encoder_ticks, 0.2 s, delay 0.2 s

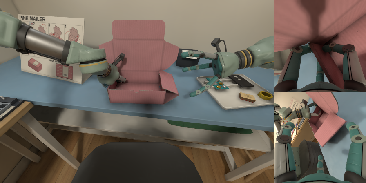R joints 103 68 -93 103 -46 65 -87, 475 -193 124, 12 91 -39, 8 -40 -91, 142, tips 0 -82 147, 72 41 146, -72 42 146. L joints 129 26 -128 119 -131 63 -19, 567 112 28, 65 -7 -75, -20 -97 -9, 3, tips 0 15 132, 5 -5 133, -5 -4 133. Torso joints 95. Base. Head 0 41. Camera 106 -1 357, 75 0 -66, 0 -100 0
3220,2817,992,3217,1527,2783,1060,142,0,-82,147,72,41,146,-72,42,146,3513,2347,588,3397,555,2762,1834,3,0,15,132,5,-5,133,-5,-4,133,95,0,0,2048,2047,2519

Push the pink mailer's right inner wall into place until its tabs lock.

3237,2814,981,3220,1484,2783,1071,122,0,-69,147,59,35,146,-59,35,146,3497,2336,572,3420,468,2787,1892,10,0,-1,120,-17,10,109,17,10,109,94,0,0,2048,2048,2519
